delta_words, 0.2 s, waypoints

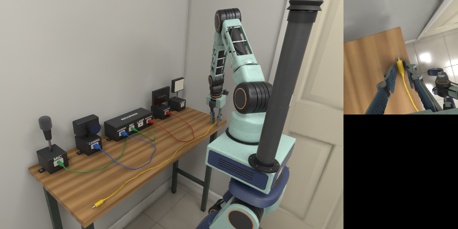R 297 598 1237, 16 97 19, 78 0 -63, 26. Base. Camera 622, 2 42 91, 100 -4 0

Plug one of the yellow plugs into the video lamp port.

R down 1 tipaway 0 close 26 B500500500
